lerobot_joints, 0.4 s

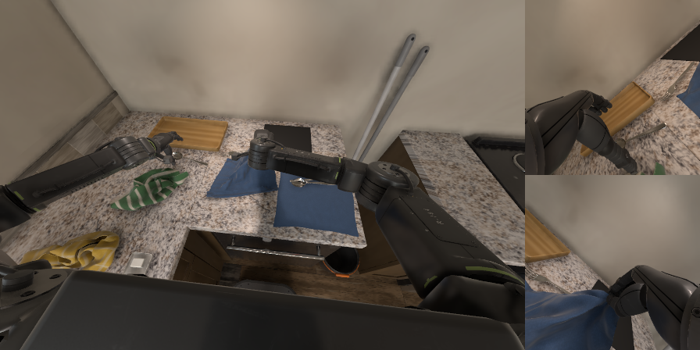R joints 65 10 -86 89 7 -76 83, 595 66 1069, 38 3 -93, 92 6 38, 0, tips 14 45 100, 17 50 106, 4 46 105, -10 41 103, -24 43 92. L joints 35 76 -53 109 30 -36 56, 545 372 1062, 29 0 -96, -96 0 -29, 81, tips 12 11 103, 17 -89 104, 3 -89 105, -10 -90 102, -24 -88 86. Torso joints 881. Base. Head 6 54. Camera 127 10 1541, 58 6 -81, 10 -100 0
{"right_j1.pos": 65.3, "right_j2.pos": 10.4, "right_j3.pos": -86.0, "right_j4.pos": 89.0, "right_j5.pos": 7.0, "right_j6.pos": -75.8, "right_j7.pos": 83.0, "right_grip.pos": 0, "right_thumb_x.pos": 14.1, "right_thumb_y.pos": 44.6, "right_thumb_z.pos": 99.7, "right_index_x.pos": 17.5, "right_index_y.pos": 50.0, "right_index_z.pos": 106.2, "right_middle_x.pos": 3.7, "right_middle_y.pos": 46.0, "right_middle_z.pos": 105.1, "right_ring_x.pos": -10.4, "right_ring_y.pos": 40.6, "right_ring_z.pos": 102.6, "right_little_x.pos": -23.6, "right_little_y.pos": 43.0, "right_little_z.pos": 91.8, "left_j1.pos": 35.0, "left_j2.pos": 76.0, "left_j3.pos": -52.5, "left_j4.pos": 108.9, "left_j5.pos": 30.1, "left_j6.pos": -36.5, "left_j7.pos": 56.3, "left_grip.pos": 100, "left_thumb_x.pos": 12.4, "left_thumb_y.pos": 10.7, "left_thumb_z.pos": 103.2, "left_index_x.pos": 17.2, "left_index_y.pos": -89.0, "left_index_z.pos": 104.0, "left_middle_x.pos": 3.0, "left_middle_y.pos": -89.4, "left_middle_z.pos": 105.1, "left_ring_x.pos": -10.2, "left_ring_y.pos": -90.2, "left_ring_z.pos": 101.9, "left_little_x.pos": -23.8, "left_little_y.pos": -87.7, "left_little_z.pos": 85.8, "t1.pos": 881.1, "forward.pos": 0.0, "left.pos": 0.0, "turn_left.pos": 0.0, "pan.pos": 5.7, "tilt.pos": 54.3}

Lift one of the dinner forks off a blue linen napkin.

{"right_j1.pos": 79.6, "right_j2.pos": 8.1, "right_j3.pos": -97.3, "right_j4.pos": 94.6, "right_j5.pos": 11.9, "right_j6.pos": -82.4, "right_j7.pos": 95.5, "right_grip.pos": 0, "right_thumb_x.pos": 17.1, "right_thumb_y.pos": 64.2, "right_thumb_z.pos": 86.3, "right_index_x.pos": 15.9, "right_index_y.pos": 28.2, "right_index_z.pos": 95.6, "right_middle_x.pos": 3.6, "right_middle_y.pos": 37.0, "right_middle_z.pos": 100.4, "right_ring_x.pos": -10.4, "right_ring_y.pos": 40.5, "right_ring_z.pos": 102.5, "right_little_x.pos": -23.5, "right_little_y.pos": 43.0, "right_little_z.pos": 91.8, "left_j1.pos": 35.0, "left_j2.pos": 76.1, "left_j3.pos": -52.6, "left_j4.pos": 108.9, "left_j5.pos": 30.1, "left_j6.pos": -36.5, "left_j7.pos": 56.3, "left_grip.pos": 100, "left_thumb_x.pos": 12.4, "left_thumb_y.pos": 10.7, "left_thumb_z.pos": 103.3, "left_index_x.pos": 17.3, "left_index_y.pos": -89.2, "left_index_z.pos": 104.0, "left_middle_x.pos": 3.1, "left_middle_y.pos": -89.6, "left_middle_z.pos": 105.0, "left_ring_x.pos": -10.2, "left_ring_y.pos": -90.4, "left_ring_z.pos": 101.9, "left_little_x.pos": -23.7, "left_little_y.pos": -88.1, "left_little_z.pos": 86.1, "t1.pos": 880.9, "forward.pos": -0.1, "left.pos": 0.0, "turn_left.pos": 0.0, "pan.pos": 5.7, "tilt.pos": 54.3}
